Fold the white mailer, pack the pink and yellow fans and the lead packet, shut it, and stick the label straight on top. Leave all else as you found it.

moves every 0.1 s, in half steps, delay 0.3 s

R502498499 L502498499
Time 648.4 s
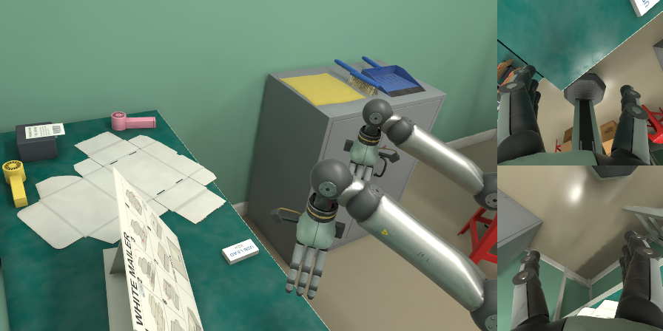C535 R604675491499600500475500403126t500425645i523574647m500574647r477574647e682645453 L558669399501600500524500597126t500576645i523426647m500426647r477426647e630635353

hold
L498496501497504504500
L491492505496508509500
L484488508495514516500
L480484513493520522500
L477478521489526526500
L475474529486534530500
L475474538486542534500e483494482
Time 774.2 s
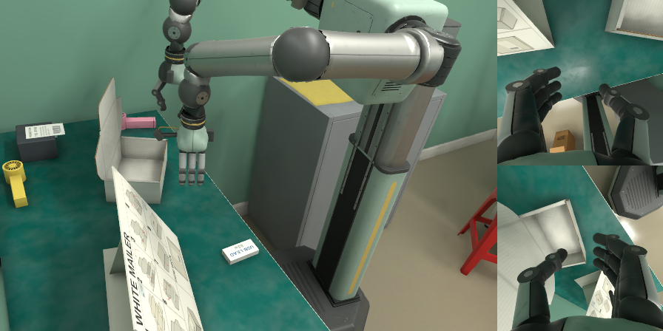C535 R464644517498600498598502481040t500470645i523528647m500528647r477528647e487549586 L485664465500600500485500599060t500540645i523462647m500462646r477463647e537561423

R531464486500578500500e507476487 L539488466
R531464486500578500500e510470485 L539488466
R529468487499572498500e510472485 L533492469
R518478491500544500500 L521494480
R508492498500516500500
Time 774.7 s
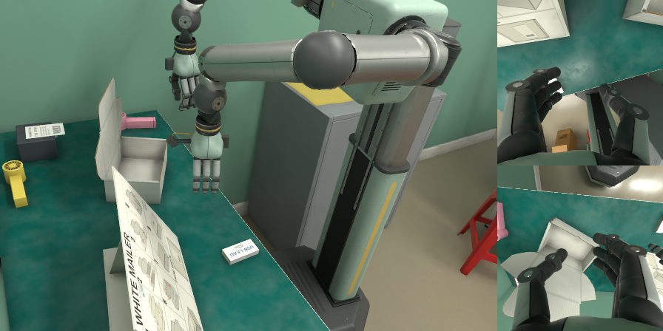C535 R472634513499600500559500419040t500470645i523528647m500528647r477528647e489539582 L495661455500600500485500599060t500540645i523462647m500462646r477463647e545558411

hold
hold
hold
hold
L503498501
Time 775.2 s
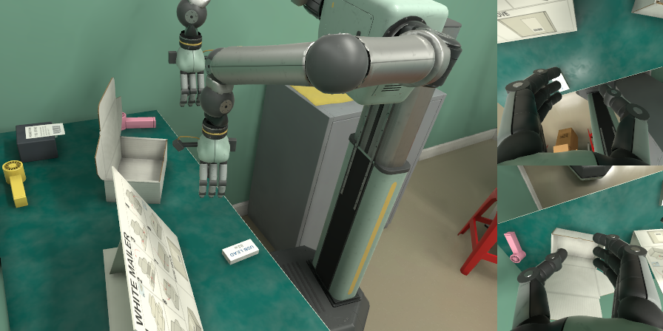C535 R475631512500600500535500406040t500470645i523528647m500528647r477528647e490535581 L499660451500600500485500599060t500540645i523462647m500462646r477463647e549557407

L501498502
hold
hold
hold
hold
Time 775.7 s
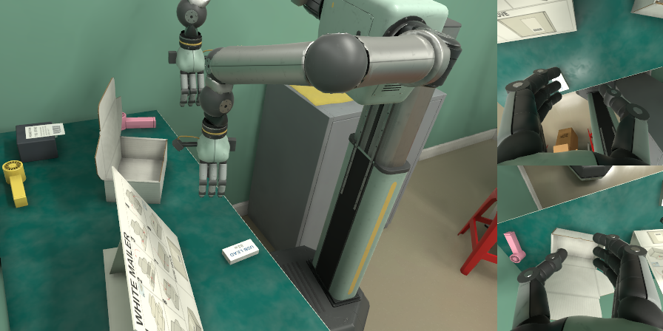C535 R475631512500600500535500406040t500470645i523528647m500528647r477528647e490535581 L498660451500600500485500599060t500540645i523462647m500462646r477463647e549557407

R503502501 L503504501
R503516501e498520496 L503518501e496520505
R503534501e498536496 L503532501e496536505
R500544500e498544496 L502542499e497544504
R500540500e498544496 L500542500e497544504
R503532501e501538497 L503534501e497540504
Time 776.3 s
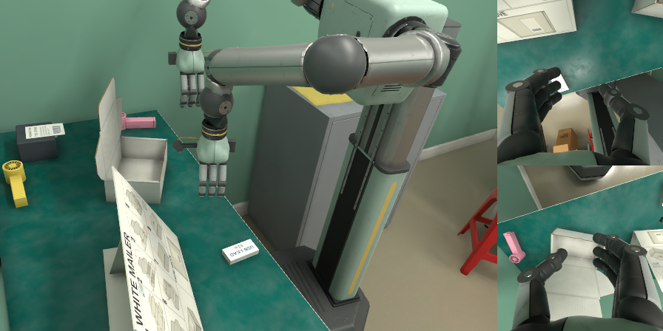C535 R475632512500600500535500406040t500470645i523528647m500528647r477528647e490537581 L498662452500600500485500599060t500540645i523462647m500462646r477463647e549559407

R505516502e501524497 L503516501e499524503
hold
R503498501
hold
R500500500
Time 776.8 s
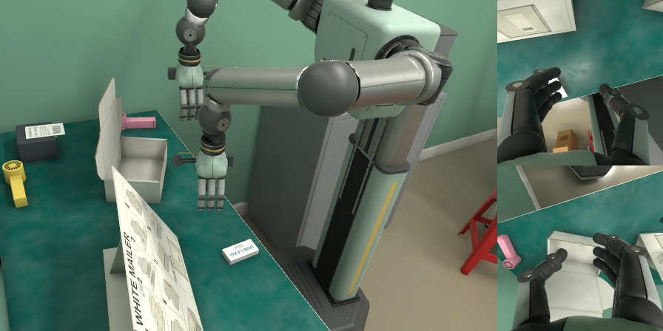C535 R475642512500600500535500406040t500470645i523528647m500528647r477528647e490547581 L498672451501600500485500599060t500540645i523462647m500462646r477463647e549568407

hold
B504498506
B514493520
B526488537
B536483551
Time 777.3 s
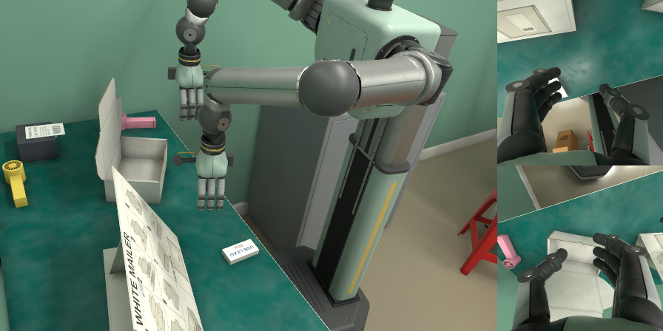C535 R475642512500600500535500406040t500470645i523528647m500528647r477528647e490547581 L498671451500600500485500599060t500540645i523462647m500462646r477463647e549568407

B541481559
B543481561
B539483555
B532485546
B521490532
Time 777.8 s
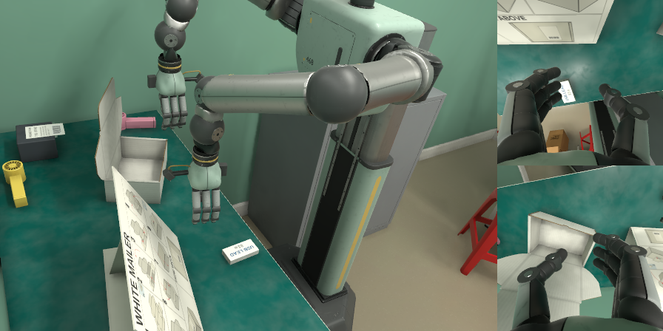C535 R462642493500600500549500413040t500470645i523528647m500528647r477528647e467547563 L494672437500600500471500596060t500540645i523462647m500462646r477463647e551569401

B509495515
B503493512
B504481525
B509468542
L491502505499500498500 B513459555
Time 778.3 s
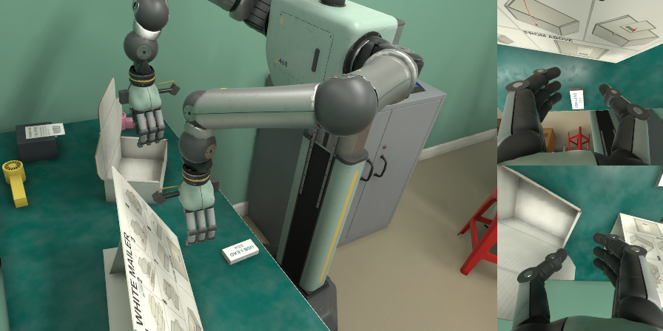C535 R452642472500600500561500421040t500470645i523528647m500528647r477528647e447547543 L492672421500600501457500590060t500540645i523462647m500462646r477463647e554568394

L488504504 B515455561
B514455561
B512460554
B509471540
B505484522
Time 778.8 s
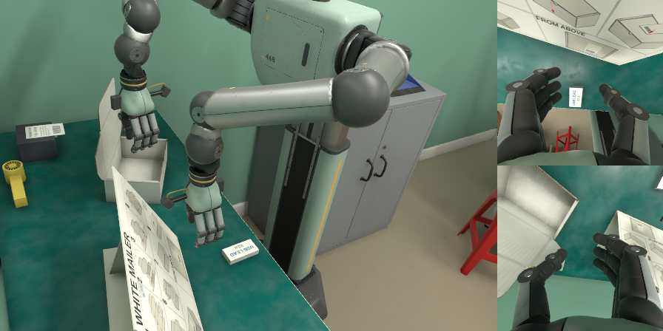C535 R448642464500600500573500431040t500470645i523528647m500528647r477528647e432547532 L495672420501600500443500582060t500540645i523462647m500462646r477463647e560568402

hold
L506498499
hold
hold
hold
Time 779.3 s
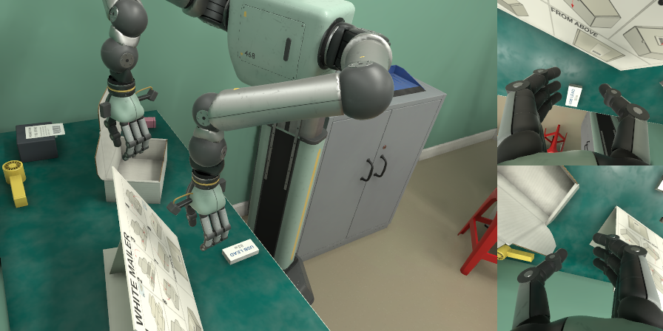C535 R445642456500600500581500441040t500470645i523528647m500528647r477528647e420547522 L498672419501600500433500574060t500540645i523462647m500462646r477463647e565568409

R452500507500504500500t500499500i500501500m500501500r500501500
R407498513500510500500t500495500i500505500m500504500r500505500
R390498515500512500500t500492500i500508500m500508500r500508500
R390500515500510500500t500489500i500511500m500511500r500511500
R391502517500510500500t500488500i500511500m500512500r500511500e488506520
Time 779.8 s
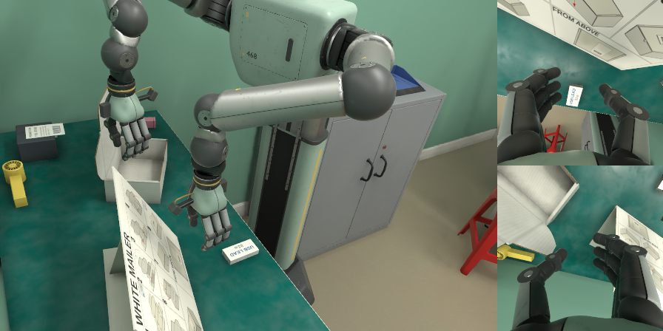C535 R442642456500600500580500440040t500470645i523528647m500528647r477528647e420547523 L498671418500600500433500575060t500540645i523462647m500462646r477463647e564568409

R393508520501512502500e491508516
R399514527501512502500i500505500e489516513
R404524533500510500500e487522514
R403532540498512501500e486524512
R408540544499512503500
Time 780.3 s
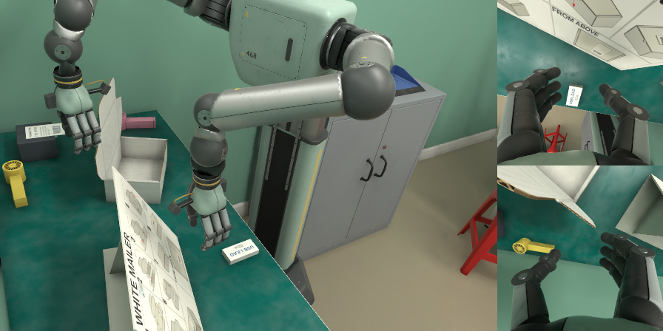C535 R411643460500600500573500432065t500458645i523541647m500541647r477541647e415549532 L498671418500600500433500575060t500540645i523462647m500462646r477463647e564568409

R413542546501510502500
R415544545501510502500
R416544547501512502500e487550505
R415544549498512501500e488550499
R417544548498510501500e494548492
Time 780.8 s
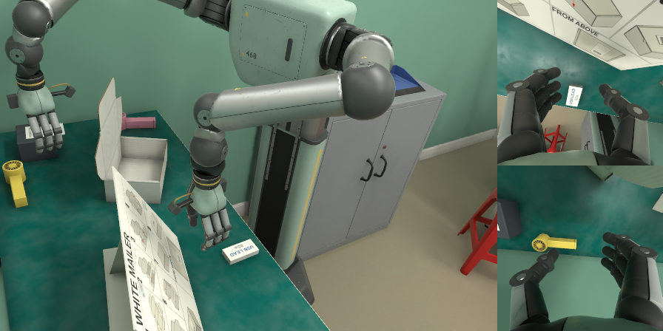C535 R385653471501600500566500425069t500456645i523543647m500543647r477542647e411556537 L498671419500600500433500575060t500540645i523462647m500462646r477463647e564568409

R414544548501510502500e499556476
R419542543501510502500e503562462
R425542542501510502500e515572447
R451526528
R487506509499502503500
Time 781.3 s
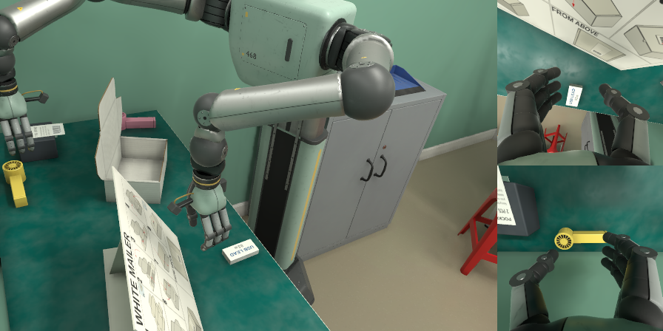C535 R360665484501600500557500418069t500456645i523543647m500543647r477542647e408569537 L498671419500600500433500575060t500540645i523462647m500462646r477463647e565568409

hold
hold
hold
hold
R506498499
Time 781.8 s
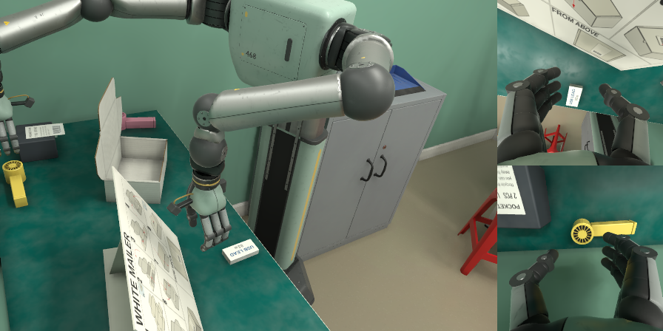C535 R349672489500600500553500416069t500456645i523543647m500543647r477542647e409578531 L498672418500600500433500575060t500540645i523462647m500462646r477463647e565568409

R506496499
hold
hold
hold
R505540502500502500500
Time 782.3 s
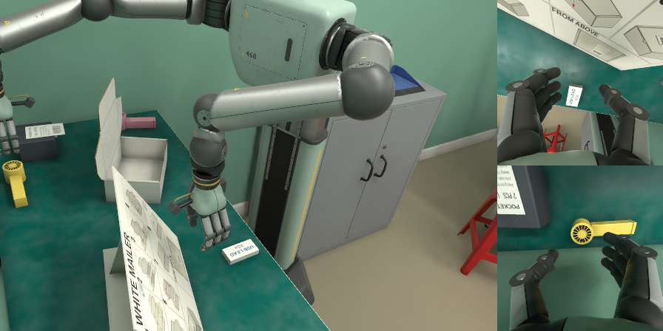C535 R349672489500600500553500415069t500456645i523543647m500543647r477542647e409578531 L498671418501600500433500575060t500540645i523462647m500462646r477463647e564568409

R505580502t500501500i500499500m500498500r500499500
R505582504t500503500m500499500
R504564503t500507500i500496500m500496500r500496500
R505544502t500501500i500499500m500499500r500499500
R507532501t500505499i500497499m500496499r500497499
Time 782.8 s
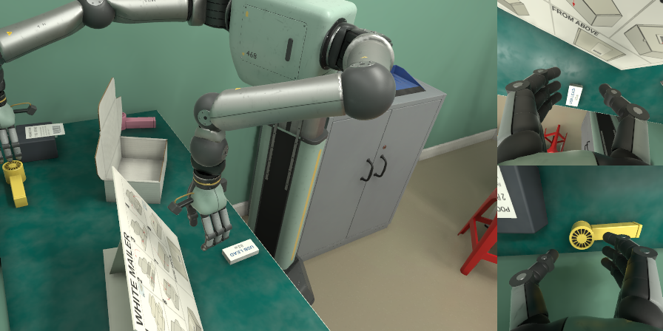C535 R349680489500600500553500415069t500456645i523543647m500543647r477542647e411585528 L498671419500600500433500575060t500540645i523462647m500462646r477463647e564568409

R505516502t500501500i500499500m500499500r500499500
R506504503t500505500i500496500m500496500r500496500
Rt500507500i500493500m500493500r500493500
Rt500510500i500490500m500490500r500490500
Rt500505500i500489500m500490500r500494500
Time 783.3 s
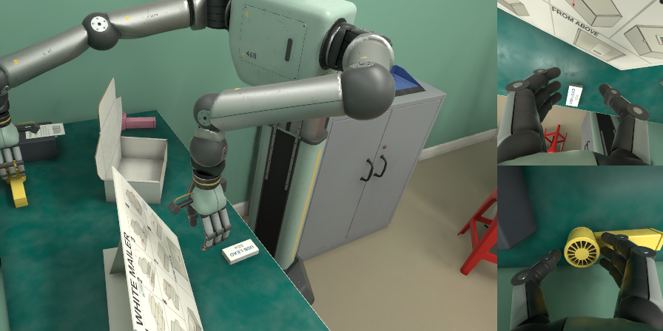C535 R349693489500600500553500415061t500461645i523539646m500539646r477539646e415596523 L498671419500600500433500575060t500540645i523462647m500462646r477463647e565568409

Rt500505500i500495500m500501500r500495500
Rt500502500i500499500m500499500r500499500
Rt500508498i500499499m500496499r500497499
Rt500513497i500495499m500491499r500494499
Rt500517495i500492498m500489498r500492498
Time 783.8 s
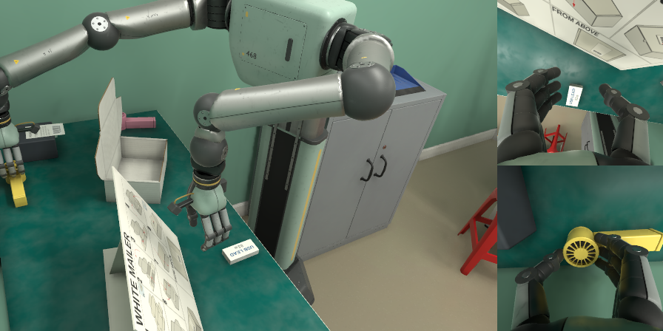C535 R349693489500600500553500415050t500467645i523529647m500534647r477531647e414595523 L498671418500600500433500575060t500540645i523462647m500462646r477463647e564568409

Rt500515496m500488498r500494499
Rt500516496i500491498m500486498r500495499
Ri500490498
hold
Rr500498500
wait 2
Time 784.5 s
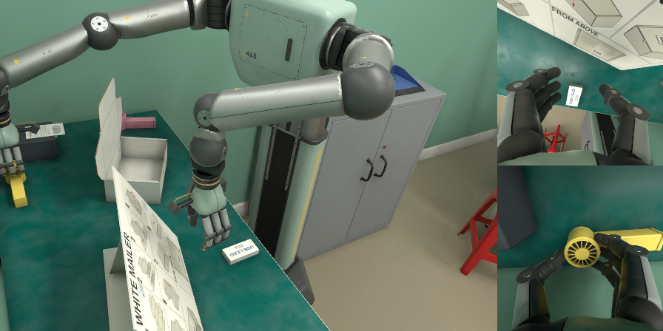C535 R349693489500600500553500415047t500470645i523529646m500535647r477524646e414596523 L498671419500600500433500575060t500540645i523462647m500462646r477463647e564568409

R505494502
R505480502500500500500
R506458503
R506422503
R511396503500502500500
R525390496
R545398487500504500500
R566416474500506500500e493438533
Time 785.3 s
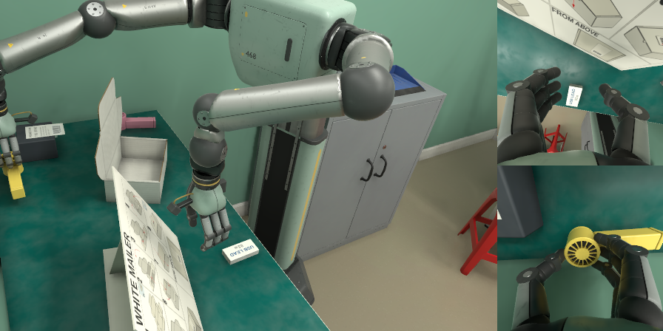C535 R349682489500600500553500415047t500470645i523529646m500535647r477524646e412588526 L498671418501600500433500575060t500540645i523462647m500462646r477463647e565568409

R580428467500508500500e496448527
R587436463500508500500e500460513
R588440460499508498500e506458506
R589440459499508498500e511452494
R588442460499508498500e515450485
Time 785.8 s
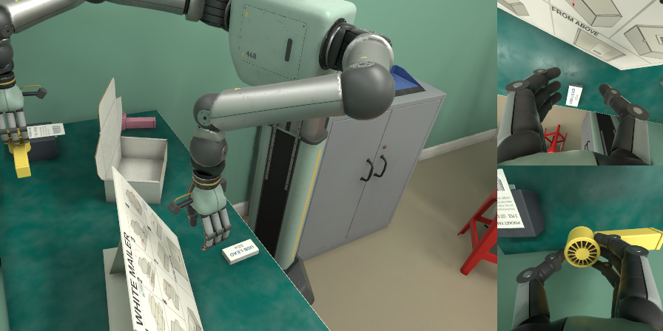C535 R363658482499600500548500412047t500470645i523529646m500535647r477524646e407569539 L498671419501600500433500575060t500540645i523462647m500462646r477463647e565568409

R588442460499510498500e519448476
R586442461502510499500e522452477
R589440462500508500500e523452472
R590446466499508498500e524456473
R595452474499508498500e525454480
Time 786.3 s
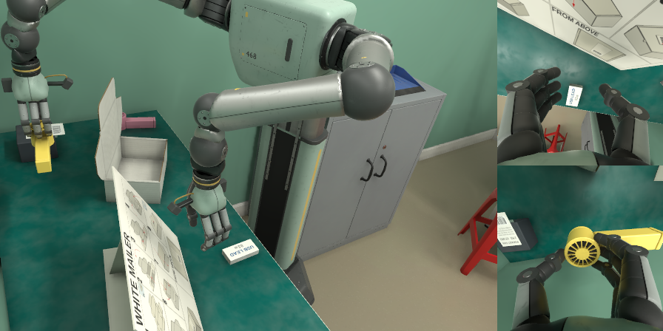C535 R387643471500600500540500409047t500470645i523529646m500535647r477524646e410555540 L498671418501600500433500575060t500540645i523462647m500462646r477463647e564568409

R600462488499510498500e521464489
R605476506500510500500e516468501
R606494521499510498500e509476509
R601508537499508498500e499492514
R596520549499508498500e491506518
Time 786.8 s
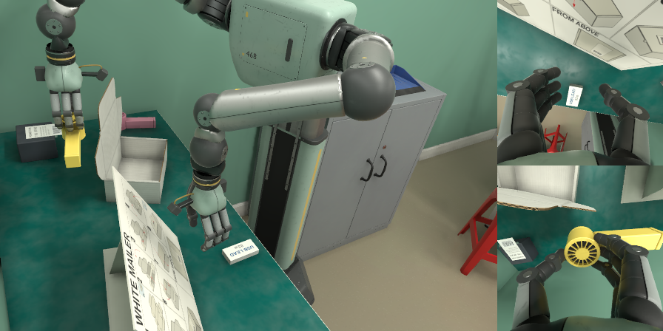C535 R413631464500600500532500405047t500470645i523529646m500535647r477524646e416543537 L498672418500600500433500575060t500540645i523462647m500462646r477463647e564568409

R580534562499510498500e485518524
R561546572499510498500e480526531
R533556580499510498500e475534543
R506562585499510498500e474542553
R489566585499510498500e468558564
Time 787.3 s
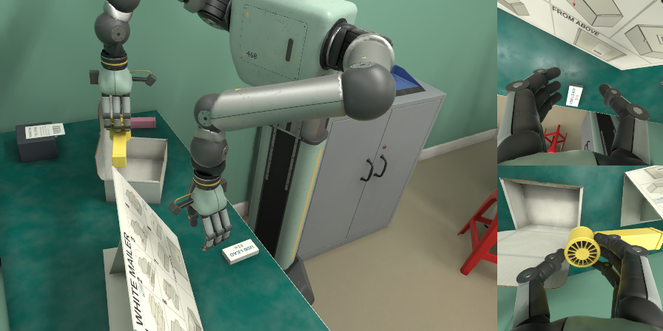C535 R437636477499600500524500403047t500470645i523529646m500535647r477524646e415541542 L498672418500600500433500575060t500540645i523462647m500462646r477463647e564568409

R480566585499508498500
R475566586500508500500
R476564583500508500500i500491498m500486497r500497499
R479564579502508499500
R481560576500508500500e500562572
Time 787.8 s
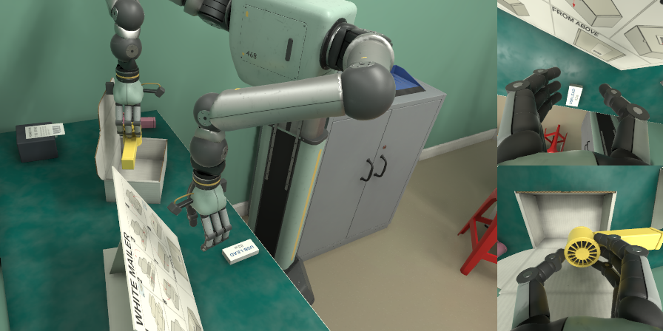C535 R436655499500600499515499401047t500470645i523529646m500535647r477524646e408554559 L498671418500600500433500575060t500540645i523462647m500462646r477463647e564568409

R488536549e502546551
R496510518501502502500e499518516
hold
hold
hold
